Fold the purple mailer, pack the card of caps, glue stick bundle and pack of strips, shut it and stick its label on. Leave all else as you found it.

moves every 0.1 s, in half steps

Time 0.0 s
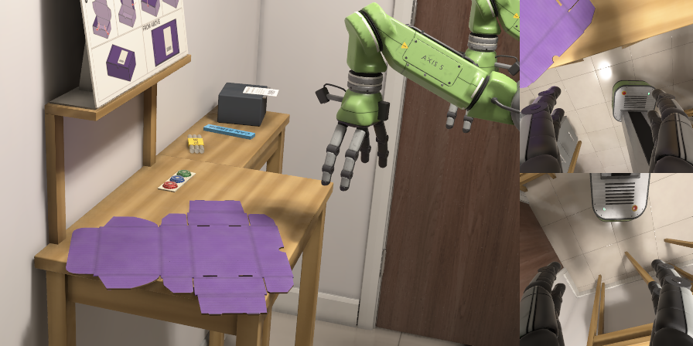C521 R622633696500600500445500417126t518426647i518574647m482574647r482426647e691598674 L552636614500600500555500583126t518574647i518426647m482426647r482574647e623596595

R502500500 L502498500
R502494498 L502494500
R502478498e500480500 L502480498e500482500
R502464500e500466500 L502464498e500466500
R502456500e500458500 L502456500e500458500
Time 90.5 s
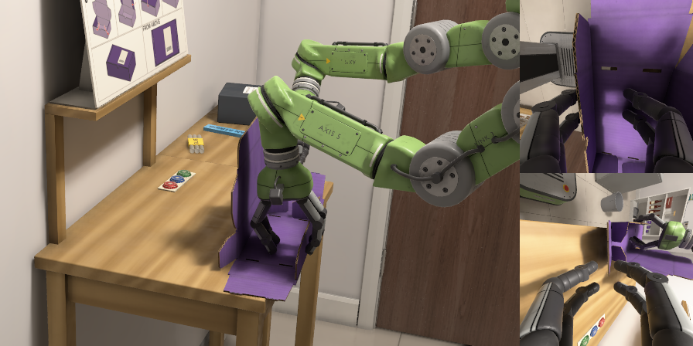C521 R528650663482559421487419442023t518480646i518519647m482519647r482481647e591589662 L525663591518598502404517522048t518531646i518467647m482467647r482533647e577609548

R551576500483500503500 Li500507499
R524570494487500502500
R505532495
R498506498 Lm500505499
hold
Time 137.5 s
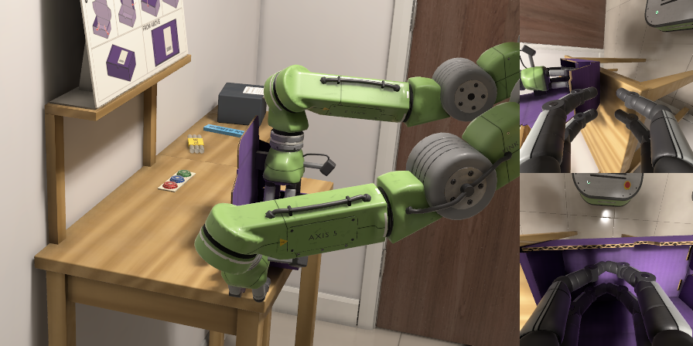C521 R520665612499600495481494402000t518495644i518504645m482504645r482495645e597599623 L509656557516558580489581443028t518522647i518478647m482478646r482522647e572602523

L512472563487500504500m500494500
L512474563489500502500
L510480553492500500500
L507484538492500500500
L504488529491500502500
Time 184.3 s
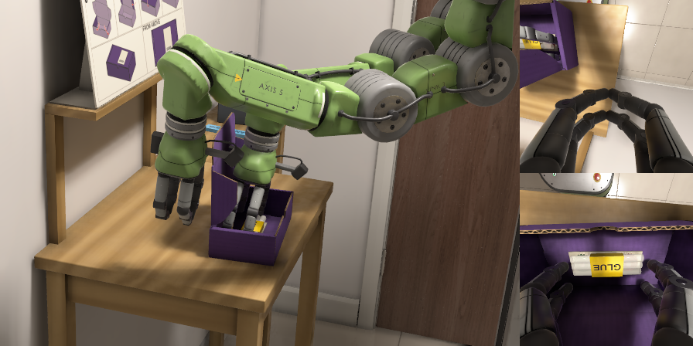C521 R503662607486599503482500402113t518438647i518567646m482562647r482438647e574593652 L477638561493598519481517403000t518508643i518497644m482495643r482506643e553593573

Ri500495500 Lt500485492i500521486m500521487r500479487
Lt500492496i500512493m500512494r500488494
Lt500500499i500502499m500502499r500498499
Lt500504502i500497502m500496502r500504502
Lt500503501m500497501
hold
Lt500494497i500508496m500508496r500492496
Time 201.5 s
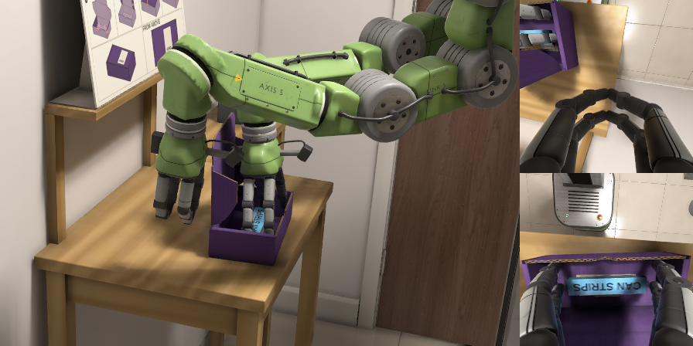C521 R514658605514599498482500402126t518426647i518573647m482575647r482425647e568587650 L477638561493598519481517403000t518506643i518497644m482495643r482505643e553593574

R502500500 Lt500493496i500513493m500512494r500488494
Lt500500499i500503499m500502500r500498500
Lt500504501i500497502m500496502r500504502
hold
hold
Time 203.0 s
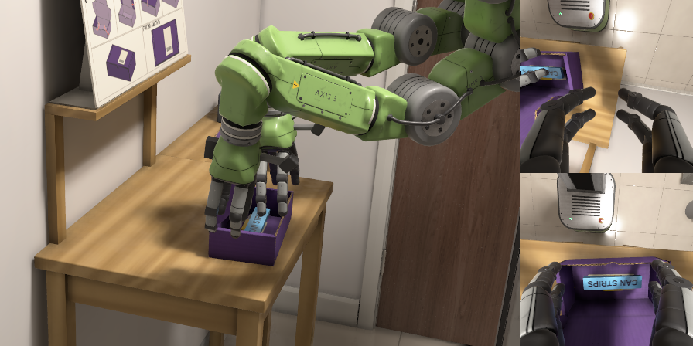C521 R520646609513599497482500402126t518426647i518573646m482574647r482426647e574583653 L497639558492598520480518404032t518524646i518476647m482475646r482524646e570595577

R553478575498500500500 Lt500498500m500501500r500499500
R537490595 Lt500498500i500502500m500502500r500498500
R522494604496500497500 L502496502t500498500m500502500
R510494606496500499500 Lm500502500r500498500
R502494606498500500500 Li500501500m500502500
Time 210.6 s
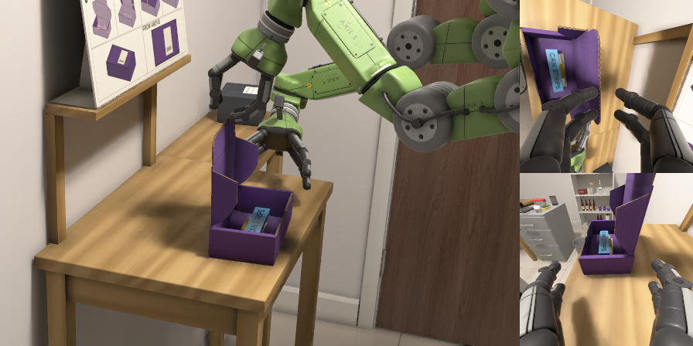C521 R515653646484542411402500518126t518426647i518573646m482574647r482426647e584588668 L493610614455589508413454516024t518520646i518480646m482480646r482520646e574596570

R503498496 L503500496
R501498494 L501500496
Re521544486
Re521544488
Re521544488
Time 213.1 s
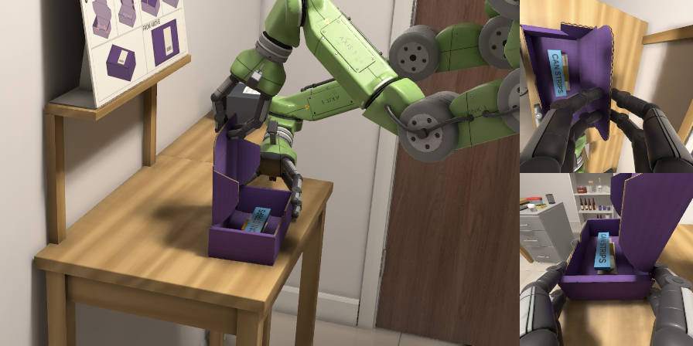C521 R512660628484542411402500518106t519438648i518560648m482561648r482438648e583592662 L494619613457590508411457516006t518509646i518488646m482487647r482507647e576599568

Re527544489 Lt500486494i500520492m500518492r500483491
Re527544489 Lt500479489i500530484m500528484r500473483
Re527544489 Lt500480489i500531482m500529483r500472481
Re527544489 L502498498501500506500
Re527544489 L507498497503500517500m500527484r500473482
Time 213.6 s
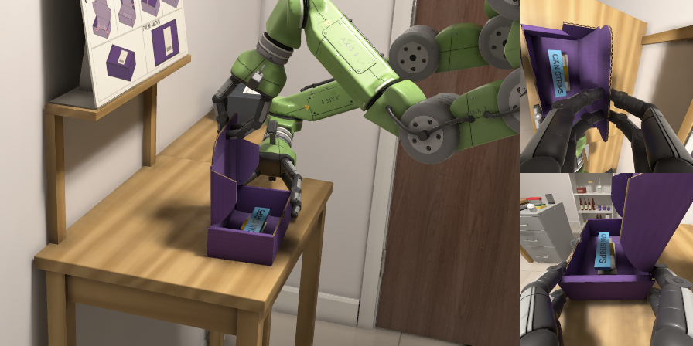C521 R512660628484542411402500518106t519439648i518560648m482561648r482438648e583592662 L494619613455589508413454516000t518505645i518491646m482490645r482505645e576600568

L513500496505500525500
L515500497507500528500
L513500496507500528500
L511502496507500528500
L511504496506500530500
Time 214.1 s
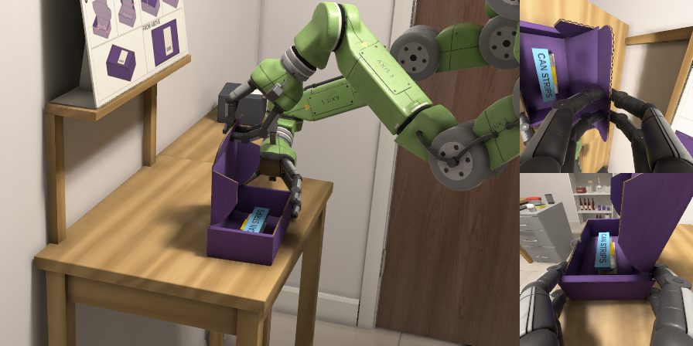C521 R512660628483542411402500518106t519439648i518561648m482561648r482438648e583592662 L497619612435575512426434514000t518505645i518491646m482490645r482505645e588607561

L515506497506500534500
L517506495507500536500
L519508496507500538500
L522514494507500538500
R504500499 L528522493509500538500
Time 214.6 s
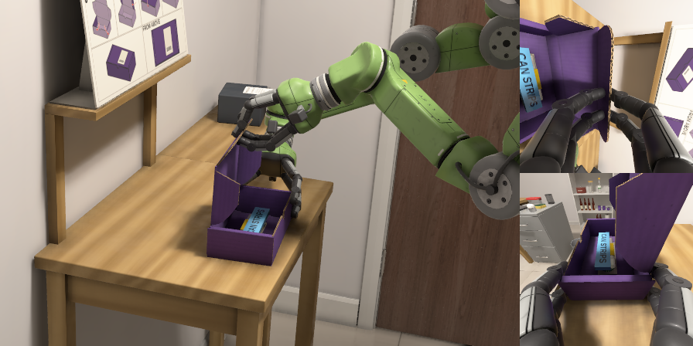C521 R512660628484542411402500518106t519439648i518561648m482561648r482438648e583592662 L501621612415550515450414509000t518505645i518491646m482491645r482505645e601613549

L538530493508500534500
Rt500521501m500464501 L547540491504502523500t500480488m500526485
L542544492502502511500t500490495i500515493m500513494r500485493
L527542495t500501500i500499500m500499500r500500501
L515538497i500499500m500499500r500501501
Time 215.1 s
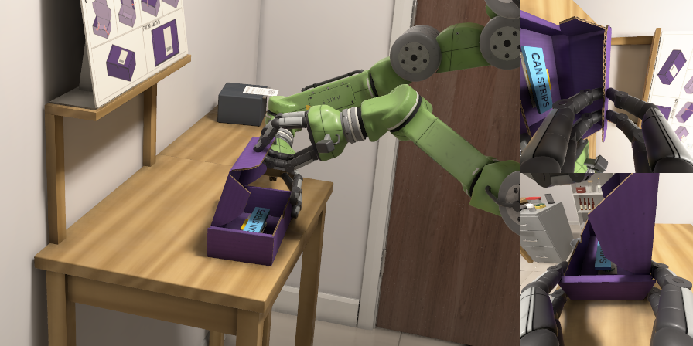C521 R512660628483542411402500518106t519440648i518561648m482562648r482439648e583592662 L510628610408536517464407506000t519506645i518491646m482490645r482506646e609614535

L511536498t500502501i500498500m500498500r500502501
L511536498i500499500m500499500r500499499
L515536497t500499500i500499500m500499500r500499499
L515534497t500504499i500495500m500495500r500503499
L513534496t500509498i500490499m500489500r500507498
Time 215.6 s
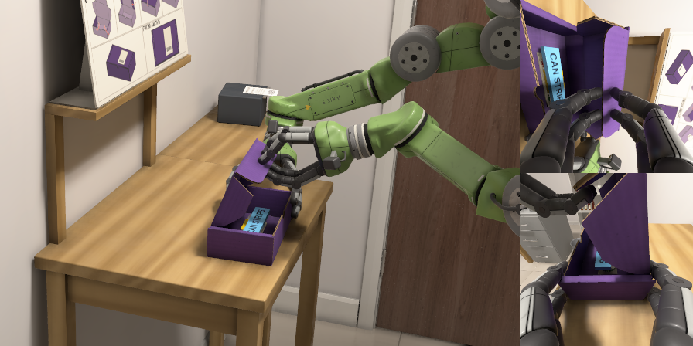C521 R512660628483542411402500518106t519440648i518561648m482562648r482439648e583592662 L514634609408536517464407506011t519514647i518487646m482486645r482516647e610614532

L525520495498498491500t500509498i500489499m500487500r500507498
L551490490495498483500t500506499i500495500m500493501r500503498
L558466487493498472500t500503500m500501501r500501499
L543456490492498460500t500495499i500508498m500509498r500492498
L524454494491500453500t500493499i500509498m500510498r500490498
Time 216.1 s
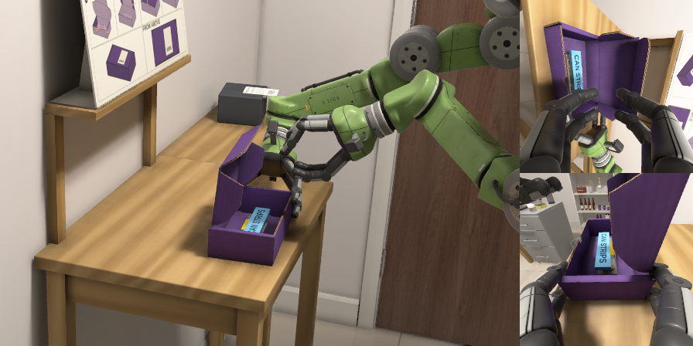C521 R512660628484542411402500518106t519439648i518561648m482562648r482439648e583592662 L524629607419557515444418510021t519520645i518483645m482482645r482519645e609611530

Re529554489 L510454500491500451500t500493498i500509497m500508497r500490498e495492534
L500456502491500451500t500501502i500496502m500497502r500502502e469488584
L491456504489498451500t500503502e449490604
L480456506489500453500
L473462505489500453500r500503501
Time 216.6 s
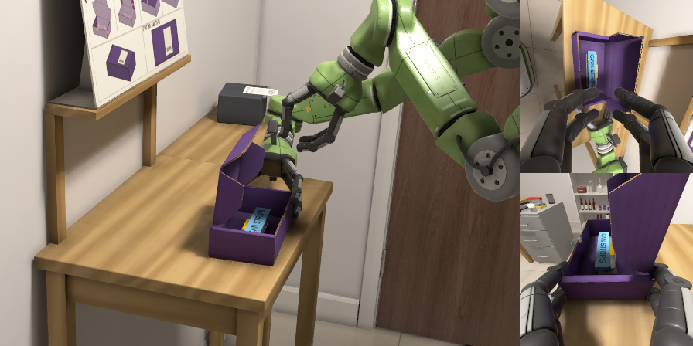C521 R512660628484542411402500518106t519439648i518561648m482561648r482438648e586598660 L523618608450586509415449515021t519519647i518481646m482481647r482518646e599607551

L464466505491500453500
L456470508491500453500
L443482509490500455500
L430496513492500458500
L422510515494500460500
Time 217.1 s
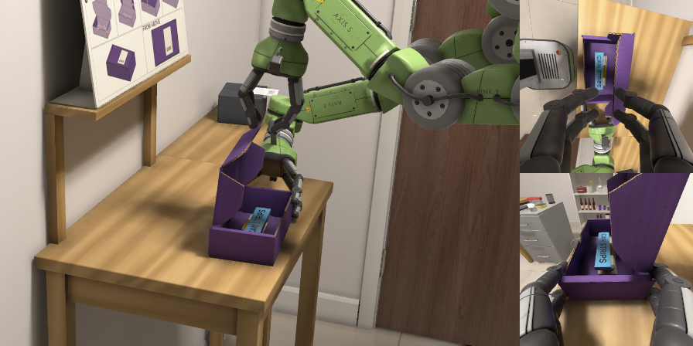C521 R512660628484542411402500518106t519439648i518561648m482561648r482438648e586598660 L509614610489599501402489518022t519519647i518481646m482481647r482519647e576586568

L418516515493500462500
L424518514494500466500
Re498502502 L456510508e440462523
L487504502501500496500
hold
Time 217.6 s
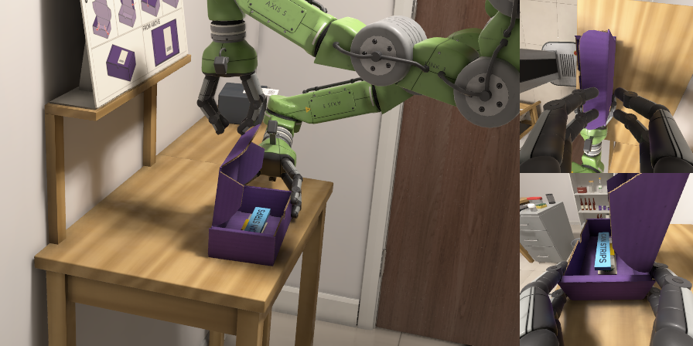C521 R512660628484542411402500518106t519439648i518561648m482561648r482438648e587598660 L496617612510600498402510518022t519519647i518481646m482481647r482519647e556572576

hold
hold
L502502500
L502502502
L500502502
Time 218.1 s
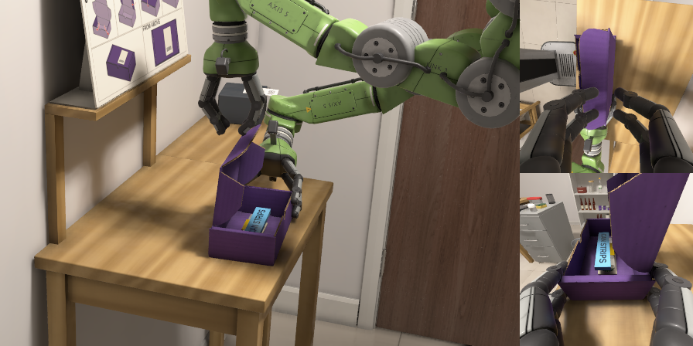C521 R512660628484542411402500518106t519439648i518561648m482561648r482438648e587598660 L496618613509600498402509518022t519519647i518481646m482481647r482519647e556573576

hold
hold
L507502497
Re498502502 L534522492e529514487
L560540487e554532476
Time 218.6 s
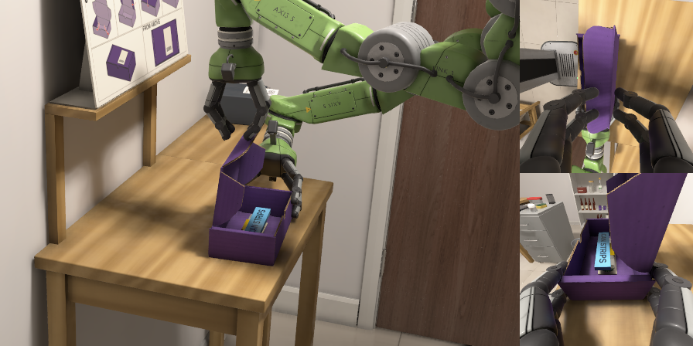C521 R512660628484542411402500518106t519439648i518561648m482561648r482438648e587598660 L501621612509600498402509518022t519519647i518481646m482481647r482519647e559574575

L562546486501500504500e558540475
L547546489502500509500
L532542494502500519500
L523538496504500529500
L521532496505500536500
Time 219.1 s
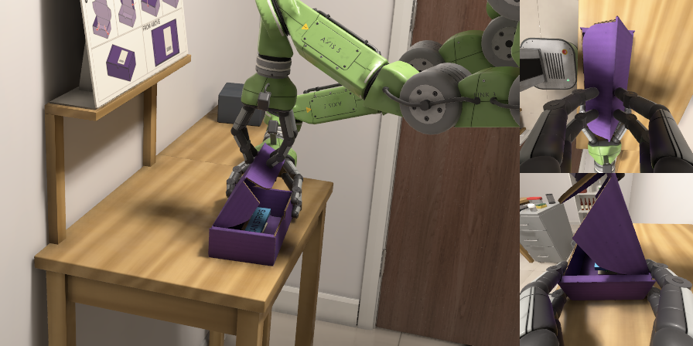C521 R512660628484542411402500518106t519439648i518561648m482561648r482438648e587599660 L510631610491600502402491518022t519519647i518481646m482481646r482519647e575588568

L522528494507500538500
L522528494507500538500
L519526496505500536500
L511516496504500523500
hold
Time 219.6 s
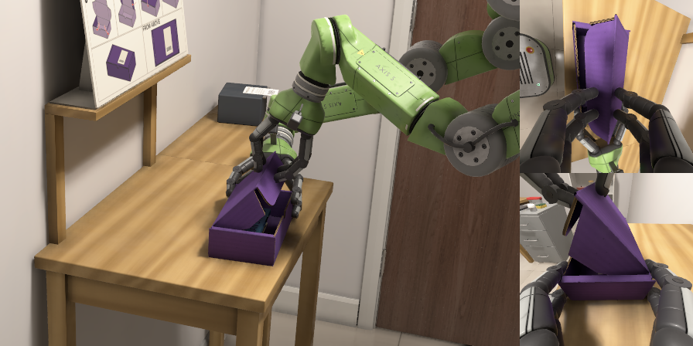C521 R512660628484542411402500518106t519439648i518561648m482561648r482438648e587599660 L514635610465593507408464517022t519519647i518481646m482481646r482519647e592600558

hold
L504516499502500513500
Rt499521502i501465500m501464501r501537501 L511524498504500523500
L513526494505500527500i500501500m500501501
L513524496505500527500
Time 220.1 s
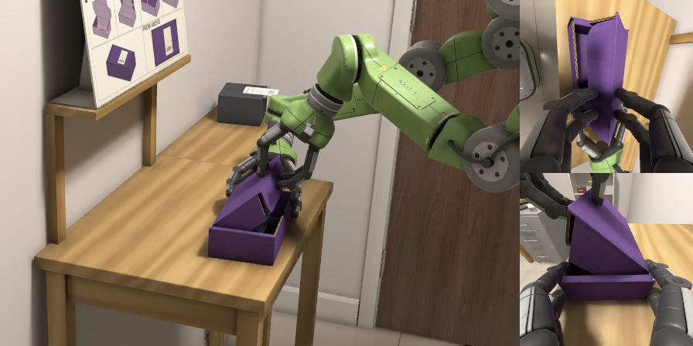C521 R512660628484542411402500518106t518439648i518561648m482562648r482439648e587599660 L516639609451587509415450515023t519519647i518481647m482480647r482519647e598604552

L509522496503500525500
L507518497504500523500
L506518499504500523500
L506520499504500523500t499500500
L507522497504498523500
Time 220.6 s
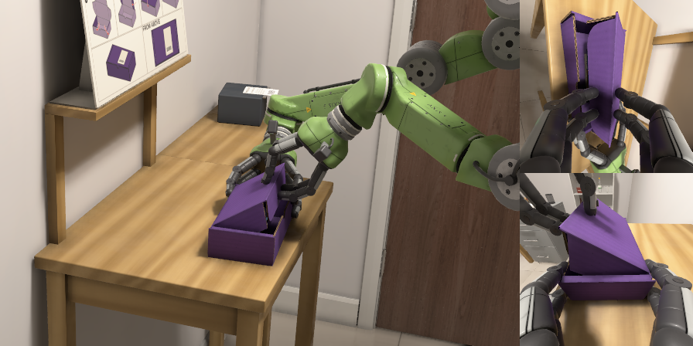C521 R512660628484542411402500518106t518439648i518561648m482562648r482439648e587599660 L518643609434574512427433514022t518519647i518481647m482481647r482519647e606607543

L507524497504498523500
L509526498503500517500
L511524498501500506500m500502500
L506514499497500485500r500499500
L502504498493500464500t501499499
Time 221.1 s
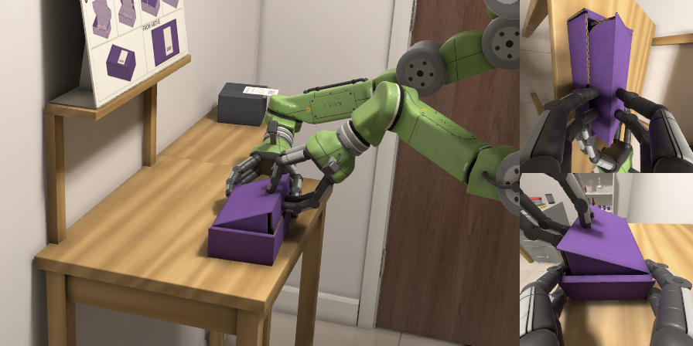C521 R512660628484542411402500518106t518439648i518561648m482562648r482439648e587599660 L520647608434574512427433514024t518520647i518481647m482480648r482520647e608608538

L500496500492498456500t501498499m500503499
L500496500491498453500m500502499
L500496500491500453500m500500499r500498499
Rt500515502i501473502m501472502r501528502 L502496500491500453500t500497500m500499500r500497499
Rt500505501i500491502m500491502r500509502 L504504499492500460500
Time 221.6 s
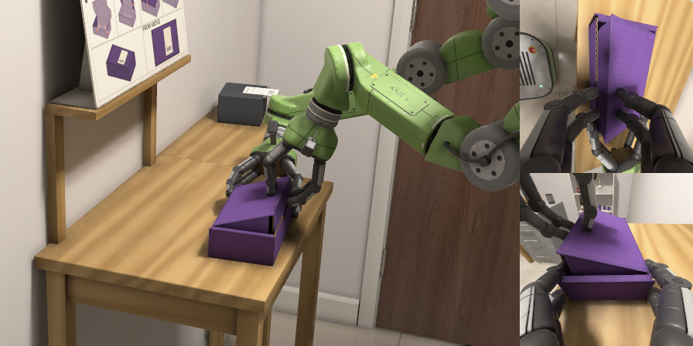C521 R512660628484542411402500518106t518439648i518561648m482562648r482438648e587599660 L521646608469595506407469517022t519520647i518481647m482482646r482521647e597603553

Rt500499500i500501500m500501500r500499500 L507514497494500468500
Rt500499500i500501500m500501500r500499500 L506512499497500483500r500496499
R502498500t500499500i500502500m500502500r500499500 L504508499r500495499
R503492515t500499500i500502500m500502500r500498500 L504510499499500496500t500500499
R506484530t500494500i500506500m500506500r500494500 L504514499499500496500t500501500r500495499
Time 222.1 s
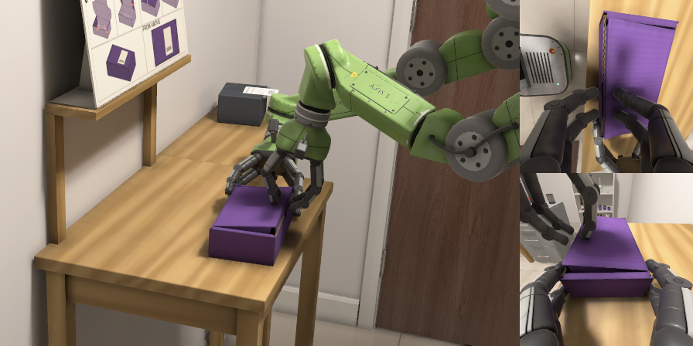C521 R513659630484542411402500518114t518435648i518565648m482565648r482435648e587599661 L522650608481598504403481517020t519517646i518481647m482482647r482519646e592602557

R507480538t500491499i500507499m500507499r500493499 L502516498499500494500
R509482538m500505499r500494499 L502516498499500494500
R509482536t500497499r500498499 L502518498497500493500t500501500r500497500
R508482534 L504518499
R504488519t500501500i500501500 L502510498498500498500
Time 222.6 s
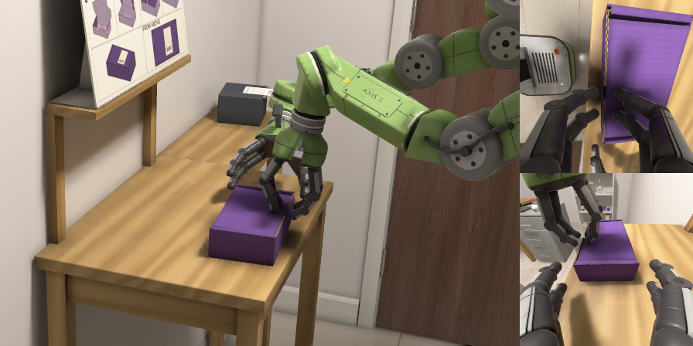C521 R514655640484542411402500518126t518428647i518571647m482571647r482429647e587597664 L522653608485599503403485518021t519518646i518481647m482482647r482517646e591602558

Lr500499501
R500500500r500499500 Lr500500501
Rm500501500 Lt500501501
R501496506502500500500t500503500i500498500m500498500r500502500 L505506497t500504501i500497500m500497500r500504502
R498486542511502506500t500509500i500492500m500492500r500509500 L503488496t500506501i500496500m500496500r500506502
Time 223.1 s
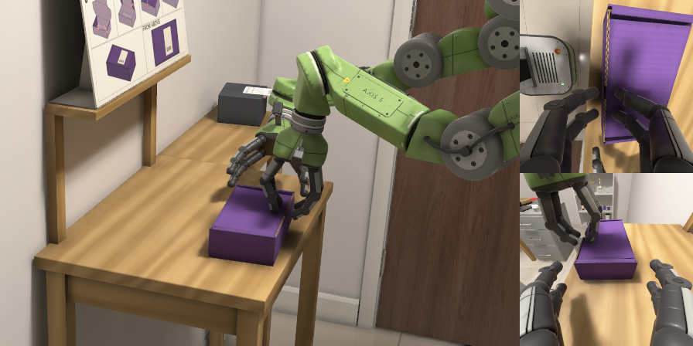C521 R514654642484543411402499518125t518430647i518570647m482570647r482429647e587596664 L523653608486599502403486518024t519520647i518480647m482480647r482518646e591602558

R492478582520504512500t500512500i500489500m500489500r500511500 L501470496500500498500r500506502
R490472602524506513500t500510499i500490499m500490499r500511499 L492458490500498498500t500502500r500504500
R490470604526506513500t500507499i500490499m500490499r500510499 L484460479501498496500t500496499i500503500m500503500r500495499
R490472604526504513500t500505500i500489500m500489500r500511500 L477470471501498496500t500494499i500505500m500505500r500493499
R492474602526504513500t500505500i500488500m500488500r500512500 L474480464501496496500t500494500m500505500
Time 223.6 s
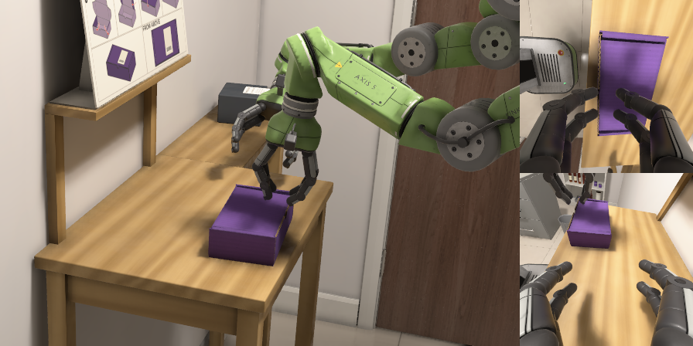C521 R511648670473558423404483520093t518444646i518553647m482553647r482447647e587592671 L519644603488599503402488516023t519520646i518481647m482481647r482518647e589598559

R492472602528506516500t500506500i500488500m500488500r500513500 L471486462501496496500t500495500i500505500m500505500r500495500
R494472603528506516500t500507500i500488500m500488500r500512500 L469490461501496496500t500496500i500505500m500505500r500495500
R498474604528508514500t500508500i500488500m500488500r500512500 L471492462501496496500t500495500i500505500m500505500r500495500
R502476604526508513500t500508500i500488500m500488500r500512500 L471492462499496496500t500495500i500505500m500505500r500495500
R508478604526508515500t500509500i500488500m500488500r500512500 L471494462501496496500t500495500i500505500m500505500r500495500
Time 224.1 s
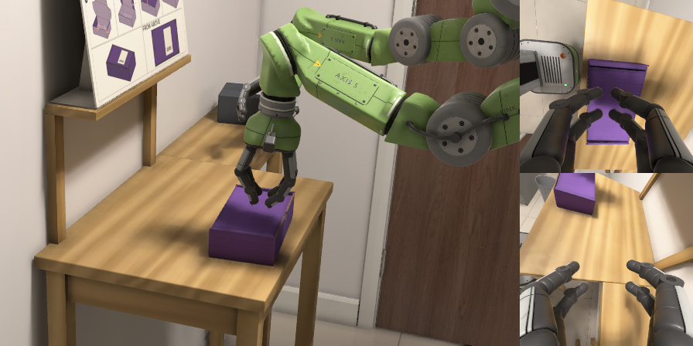C521 R509641699460570441409465520064t518455646i518536647m482536647r482465647e587589679 L510642593493600503401492512009t519512647i518488647m482488647r482511647e584597559

R512480604527510518500t500509500i500488500m500488500r500512500 L469494461501496496500t500495500i500505500m500505500r500495500
R521482602529512518500t500511500i500488500m500488500r500512500 L471494462501496496500t500495500i500505500m500505500r500495500
R528482599527514518500t500512500i500490500m500490500r500506500 L471494460501496496500t500495500i500505500m500506500r500495500
R532484598527514519500t500512500i500495500m500495500r500505500 L471496460501496496500t500499499i500502499m500502499r500498499
R538488599527514519500t500512500i500496500m500496500r500504500 L469496459501496496500t500493497i500510495m500511495r500489495
